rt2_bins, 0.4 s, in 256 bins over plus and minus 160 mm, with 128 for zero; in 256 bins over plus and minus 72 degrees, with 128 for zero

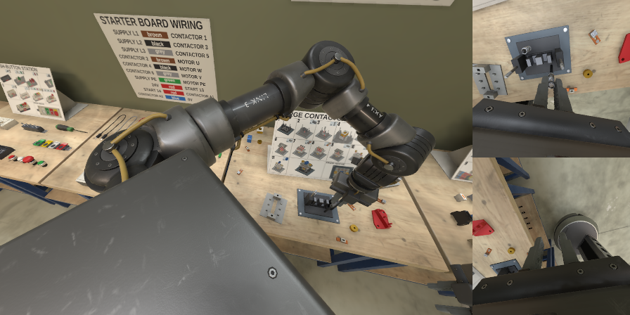R 460 -270 150, 0 0 -100, -81 -59 0, 30. L 521 9 117, 0 0 -100, 29 -96 0, 12. Base. Head 51 51. Camera 98 59 653, 39 48 -78, 78 -63 0

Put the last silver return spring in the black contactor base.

0 128 128 128 128 128 128 186 128 128 111 128 128 128 235 128 128 128 128 128
